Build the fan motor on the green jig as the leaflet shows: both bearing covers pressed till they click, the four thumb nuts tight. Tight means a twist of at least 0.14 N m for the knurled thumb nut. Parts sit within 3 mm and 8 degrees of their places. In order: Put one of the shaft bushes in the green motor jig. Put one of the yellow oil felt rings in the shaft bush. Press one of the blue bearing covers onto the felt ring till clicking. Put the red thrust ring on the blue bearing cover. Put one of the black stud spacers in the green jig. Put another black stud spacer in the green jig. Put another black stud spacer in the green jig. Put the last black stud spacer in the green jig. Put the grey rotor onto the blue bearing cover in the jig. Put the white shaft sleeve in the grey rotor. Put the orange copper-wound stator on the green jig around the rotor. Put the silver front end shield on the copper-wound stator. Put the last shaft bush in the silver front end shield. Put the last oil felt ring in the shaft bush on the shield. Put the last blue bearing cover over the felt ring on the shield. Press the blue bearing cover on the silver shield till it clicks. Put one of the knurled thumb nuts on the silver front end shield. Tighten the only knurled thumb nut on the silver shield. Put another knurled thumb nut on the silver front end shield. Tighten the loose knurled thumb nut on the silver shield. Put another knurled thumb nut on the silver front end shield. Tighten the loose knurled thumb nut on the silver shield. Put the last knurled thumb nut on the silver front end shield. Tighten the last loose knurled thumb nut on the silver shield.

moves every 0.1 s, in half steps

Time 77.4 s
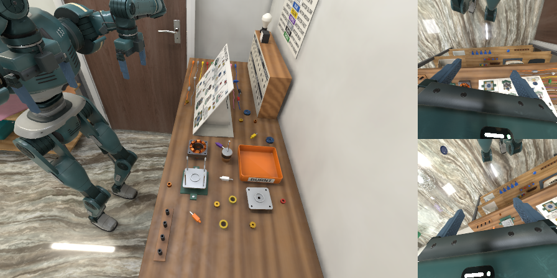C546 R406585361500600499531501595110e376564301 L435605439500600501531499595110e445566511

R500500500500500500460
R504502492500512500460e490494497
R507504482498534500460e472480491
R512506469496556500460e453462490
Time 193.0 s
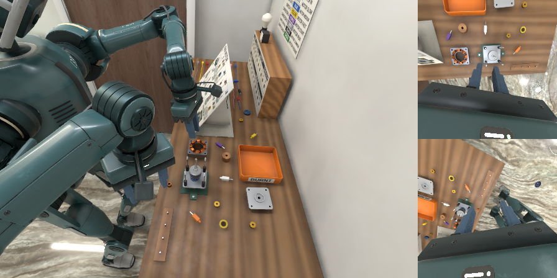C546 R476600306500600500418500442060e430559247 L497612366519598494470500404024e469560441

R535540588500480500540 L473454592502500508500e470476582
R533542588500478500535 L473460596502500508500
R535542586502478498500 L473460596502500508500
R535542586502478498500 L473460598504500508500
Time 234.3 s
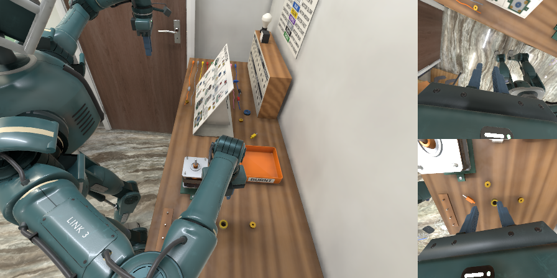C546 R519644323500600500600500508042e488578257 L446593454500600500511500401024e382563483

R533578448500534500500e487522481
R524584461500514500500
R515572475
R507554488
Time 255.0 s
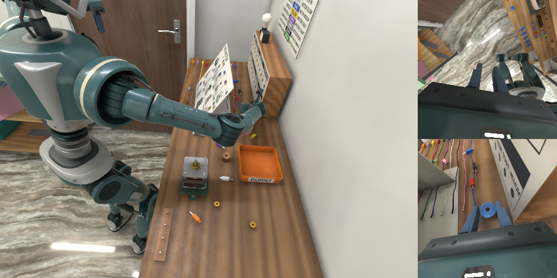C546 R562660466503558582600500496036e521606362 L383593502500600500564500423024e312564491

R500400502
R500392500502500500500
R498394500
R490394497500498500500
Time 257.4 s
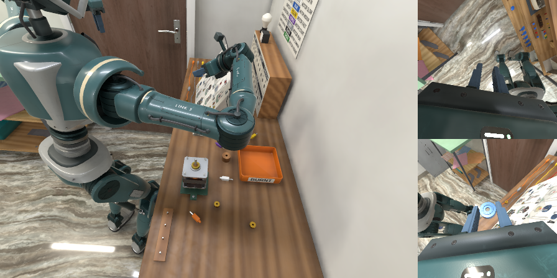C546 R496602439435557549560500580036e521582338 L382593502500600500564500423024e312563491

hold
B499500499
B496498492
B489494478
B481489462
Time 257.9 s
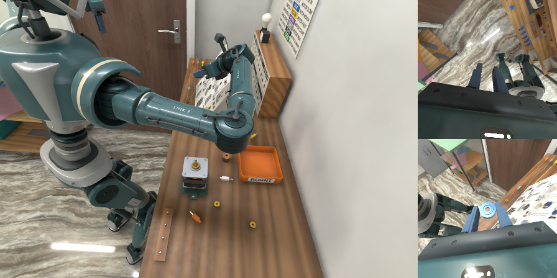C546 R497602434436558551562500578036e519582333 L385594500500600500562500421024e315563491

B474486449
B469484438
B465483431
B464482428
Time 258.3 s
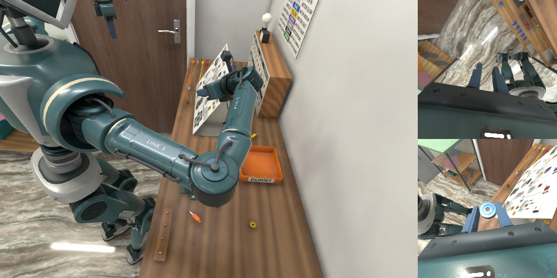C546 R501602406444557560573500568036e506582297 L401593488500600500549500413024e333563489

B464482430
B467483435
B471486443
B478489455
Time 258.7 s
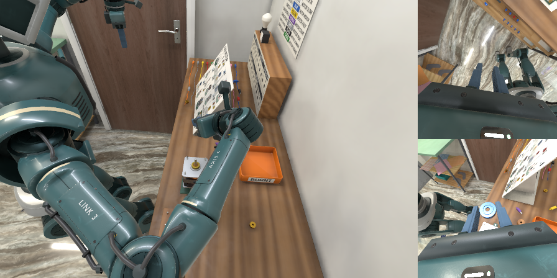C546 R500602367458557570586500552036e484582261 L418593467500600500531500405024e351563483

B485492469
B493496484
hold
hold
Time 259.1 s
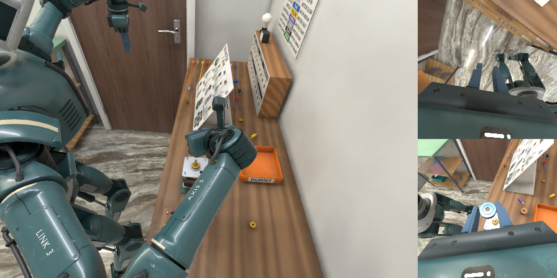C546 R498602352464557573590500545036e476582251 L424593459500600500523500403024e357563481

hold
hold
hold
hold
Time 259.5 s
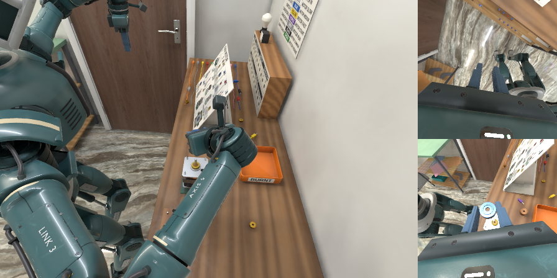C546 R498602353463557573589500545036e476582252 L424593459500600500523500403024e357563481

hold
R500528502
R500558506500498500500
R500586508
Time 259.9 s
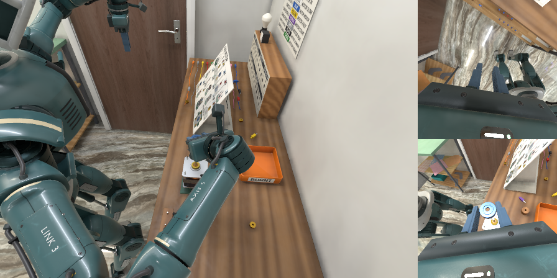C546 R498610354463557573589500546036e476584252 L424593459500600500523500403024e357563481

R501598510
R498588508500498500500
R498564506
R500534504
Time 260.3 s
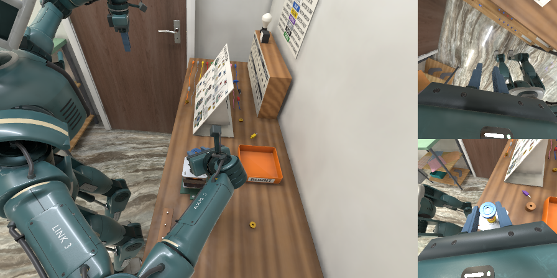C546 R498626355461557573588500547036e477588253 L424593459500600500523500403024e357563481

hold
hold
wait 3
R500498500
hold
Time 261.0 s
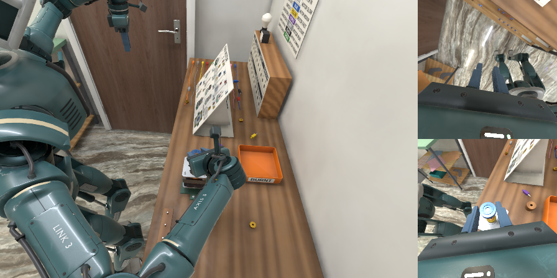C546 R498626356462557573589500547036e477588253 L424593459500600500523500403024e357563481

hold
hold
R500514500
R500526500
R498530500
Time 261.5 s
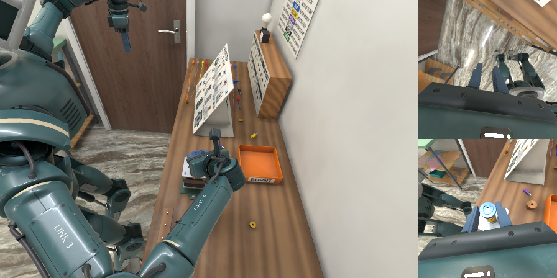C546 R498629356462557573589500547036e477589254 L424593459500600500523500403024e357563481

R500524500
R500520500
R500516500
R500524500
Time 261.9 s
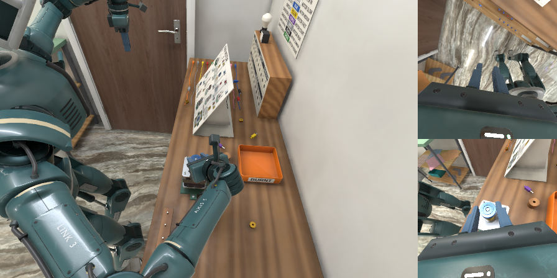C546 R498634356462557573589500546036e478590254 L424593459500600500523500403024e357563481

R500534500
R498532500
R500520498
R500512498498500498500
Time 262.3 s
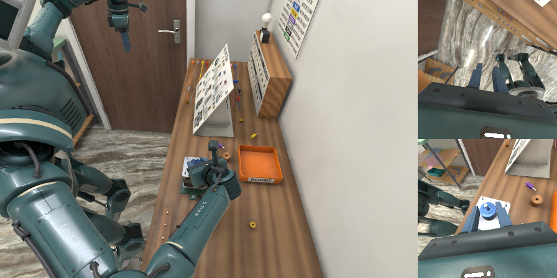C546 R498639356462557573588500547036e478592255 L424593459500600500523500403024e357563481

hold
hold
hold
R500502500500500500514
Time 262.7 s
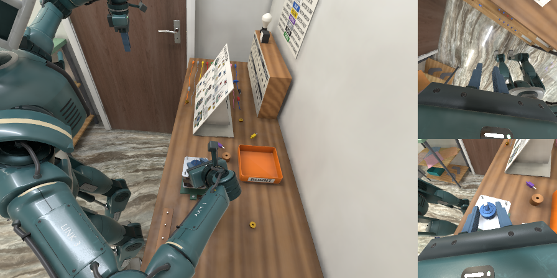C546 R498640355462557573588500547036e478592255 L424593459500600500523500403024e357563481

R500502500500500500508
hold
R500498500
hold
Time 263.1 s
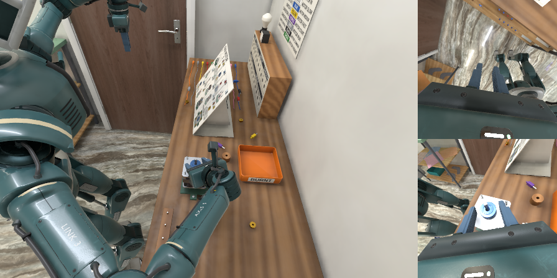C546 R498640355462557573588500547050e478592255 L424593459500600500523500403024e357563481

hold
hold
hold
R500500500498500500500
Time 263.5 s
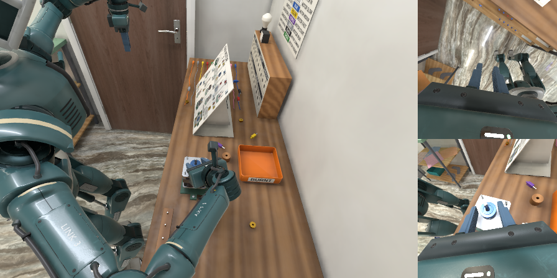C546 R498640355462557572588500547044e478592255 L424593459500600500523500403024e357563481

R500500502486500495500
R498500504473500487500e510480507
R498500502469500484500
R500502500469500482500
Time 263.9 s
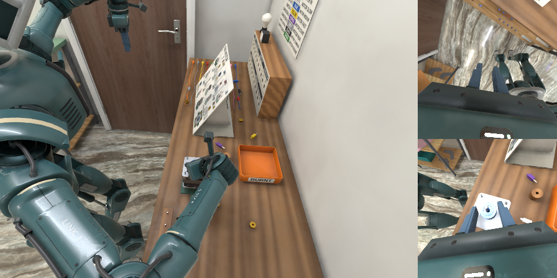C546 R497640356467571562589500547044e480589257 L424593459500600500523500403024e357563481

R500504500467500484500
R500502500467500484500
R500502500467500484500
R502502498467500482500
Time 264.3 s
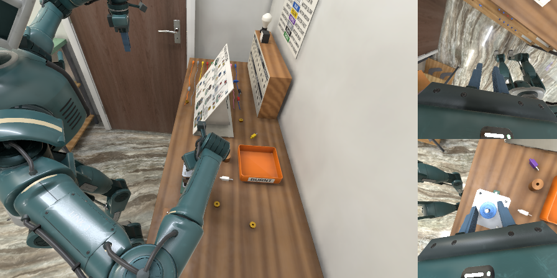C546 R498641355479589540589500546044e484587262 L424593459500600500523500403024e357563481

R502502498467500482500
R500502498467498484500
R500502498467500484500
R500502498467500484500e527478549
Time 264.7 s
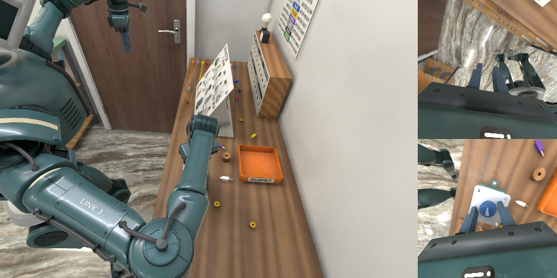C546 R498641355489597520589500546044e489584270 L424593459500600500523500403024e357563481

R502502498467500484500
R502502498469500484500
R500502498482500491500
hold
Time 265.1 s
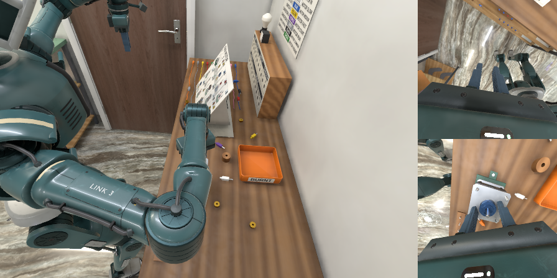C546 R498642355500600500589500546044e493581280 L424593459500600500523500403024e357563481

hold
R500500500500500500481
R500500502
hold
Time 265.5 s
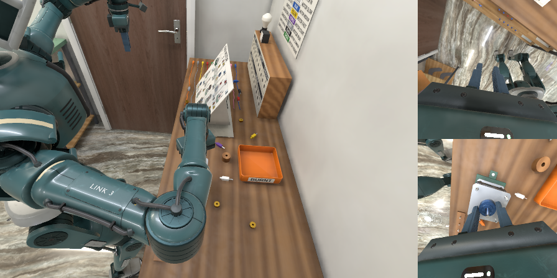C546 R498642355500600500589500546036e494581280 L424593459500600500523500403024e357563481

hold
hold
R500506500
R500510500
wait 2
R500504500
R500502500
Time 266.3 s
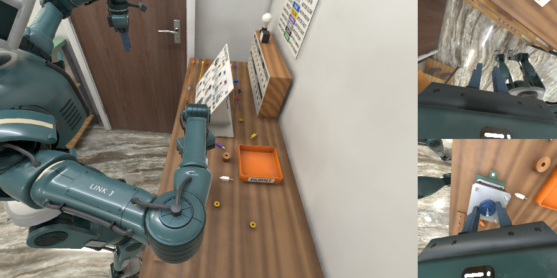C546 R498642355500600500589500546036e494581280 L424593459500600500523500403024e357564481

R500498500
R500494500
hold
hold
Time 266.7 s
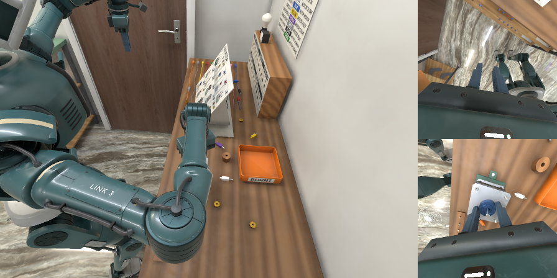C546 R498641355500600500589500546036e494581280 L424593459500600500523500403024e357564481

hold
R500502500
R500504500
R500504500
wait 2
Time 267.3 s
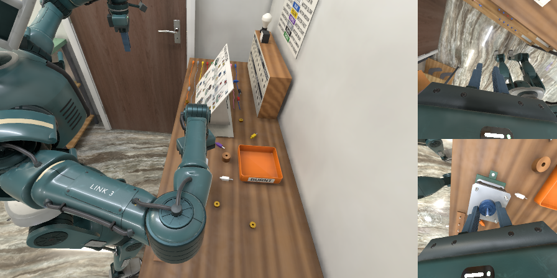C546 R498642355500600500589500546036e494581280 L424593459500600500523500403024e357563481

R500500500500500500514
R500500500500500500509
hold
hold
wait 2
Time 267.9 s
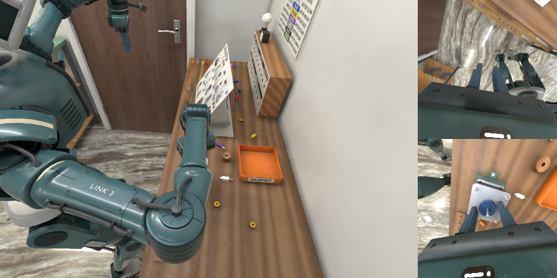C546 R498642355500600500589500546045e494581280 L424593459500600500523500403024e357564481

R500474500
R500448500
R500428500
R502424498500500500489
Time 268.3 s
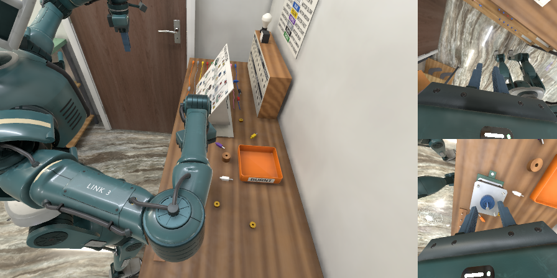C546 R498633355500600500589500546045e493578280 L424593459500600500523500403024e357564481

R515442489
R529468476
R548498463
R562520453
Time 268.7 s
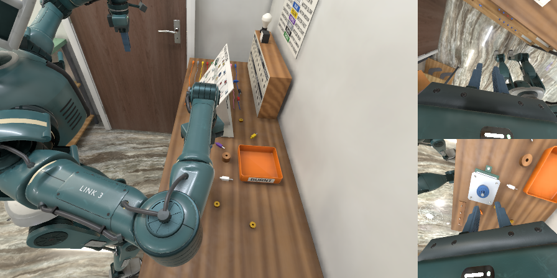C546 R504625350500600500589500546034e492575276 L424593459500600500523500403024e357564481

R569538444
R573546442500500498500e486514471
R573550442e487512473
R573550442e491512482
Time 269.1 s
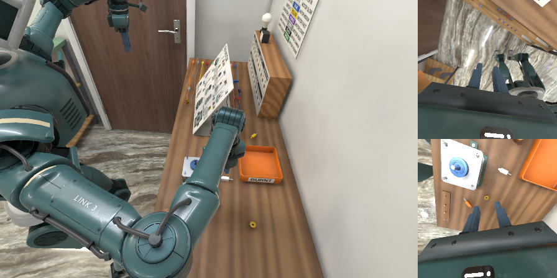C546 R519634338500600500589500546034e489579269 L424593459500600500523500403024e357563481

R573552442
R573552442498498498500
R573552442
R571552444
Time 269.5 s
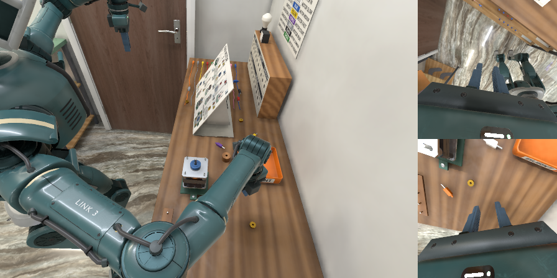C546 R535645326500600500588500547034e488582268 L424593459500600500523500403024e357563481

R563558449
R556564455
R537562472
R519552487
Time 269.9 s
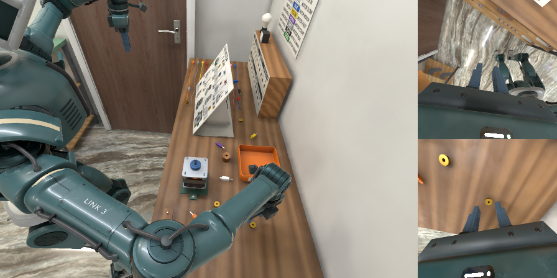C546 R546656317500600500588500547034e489587271 L424593459500600500523500403024e357563481

R508530498
hold
hold
hold
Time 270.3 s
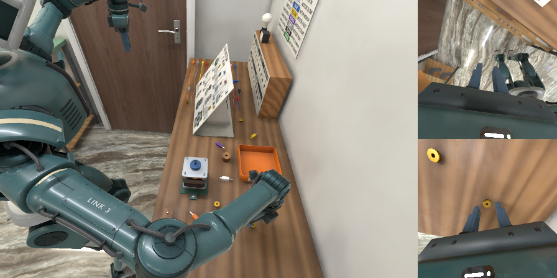C546 R548662316500600500588500547034e490589272 L424593459500600500523500403024e357563481

R498516498
R498532496
R500538496
R500530498
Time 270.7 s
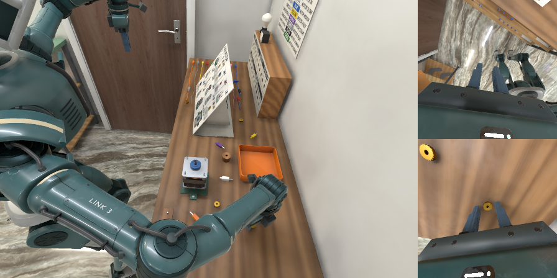C546 R547667315500600500588500547034e490591272 L424593459500600500523500403024e357563481

R500518500
hold
hold
R498500500500500500475
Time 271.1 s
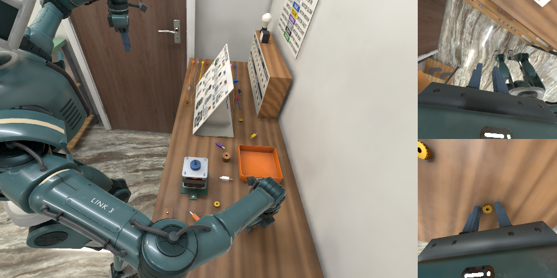C546 R547669315500600500588500547034e490592273 L424593459500600500523500403024e357563481

hold
R500500500
hold
hold
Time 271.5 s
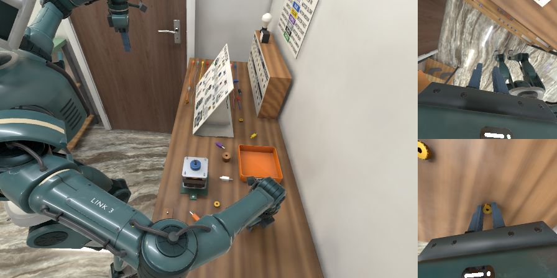C546 R547669315500600500588500547019e490592273 L424593459500600500523500403024e357563481

hold
R496488504500496500500
R489476513500488500500
R472462534500468500500
R455454554500450500500
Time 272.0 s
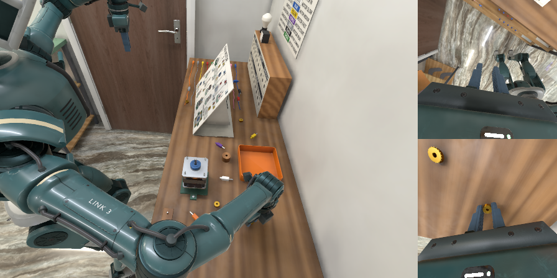C546 R544665319500600500582500557019e490590272 L424593459500600500523500403024e357563481

R443448565500438500500e502472498
R440446569500434502500e506474508
R440446569500434502500
R440446571500434502500
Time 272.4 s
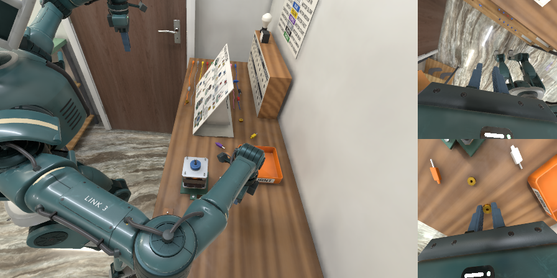C546 R533655331500600500553500585019e490585272 L424593459500600500523500403024e357563481

R440446569500432500500
R441448567500432500500
R451456559500430502500
R457464552500430502500
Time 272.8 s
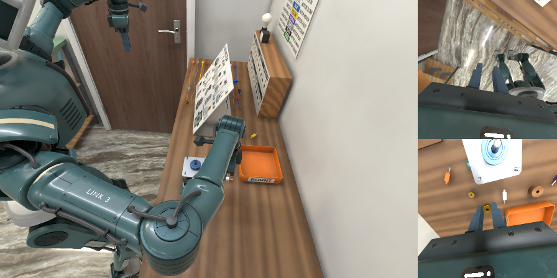C546 R520642347500600500498500600019e492582277 L424593459500600500523500403024e357563481

R451466557500438500500
R443464565500450500500
R449472559498462500500e514482547
R460482544500472500500
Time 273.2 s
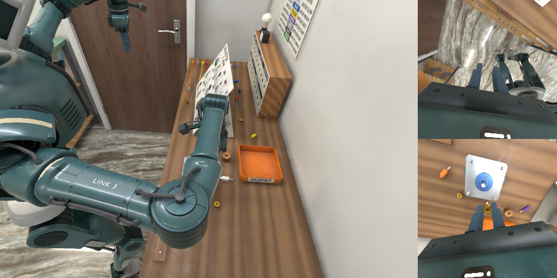C546 R510636358500600500462500593019e495579286 L424593459500600500523500403024e356563481

R479492523500484500500
hold
hold
hold
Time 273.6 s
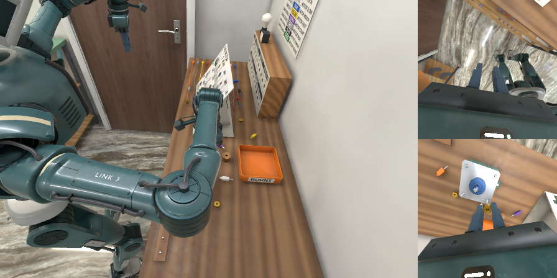C546 R506635362500600500453500588019e496578288 L424593459500600500523500403024e356563481

R500512500
R502524498
R502528498
R500522500
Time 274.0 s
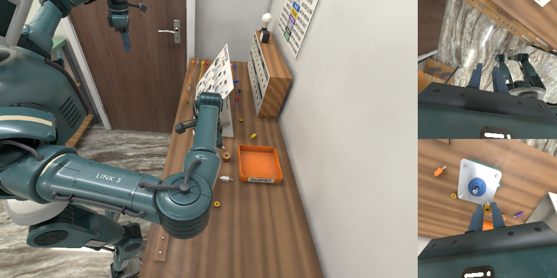C546 R507638362500600500454500589019e496580288 L424593459500600500523500403024e356563481

R500516500
R500514500
R500514500
R500514500
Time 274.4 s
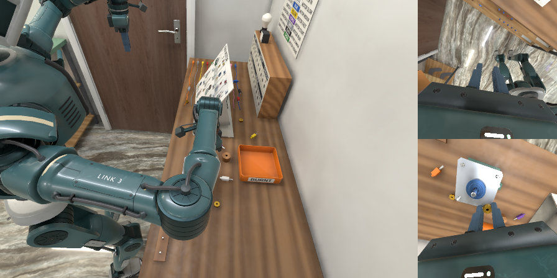C546 R507642362500600500454501589019e496581288 L424593459500600500523500403024e356562481

R500508500
hold
hold
R500502500500542500500
